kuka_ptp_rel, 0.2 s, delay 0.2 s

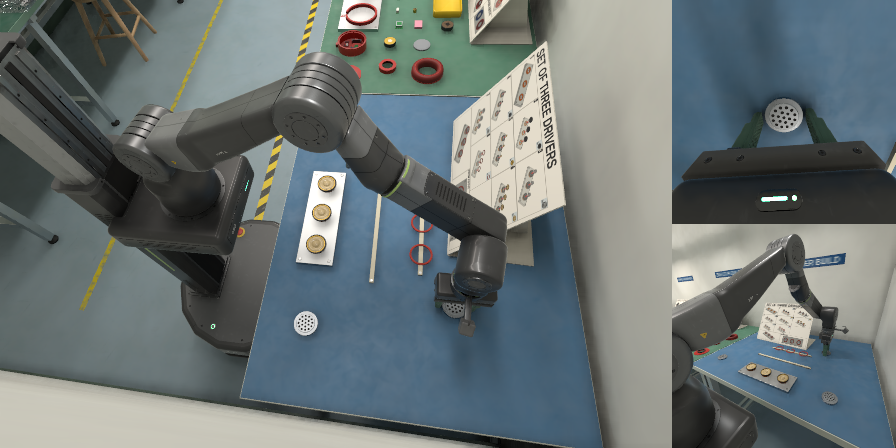R joints 11 70 52 0 58 79, 704 -192 14, 0 0 -100, -100 0 0, 62. Torso joints 493. Base. Camera 551 -449 840, -14 46 -88, 99 13 -9

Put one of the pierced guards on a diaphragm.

GRIP(48.6)
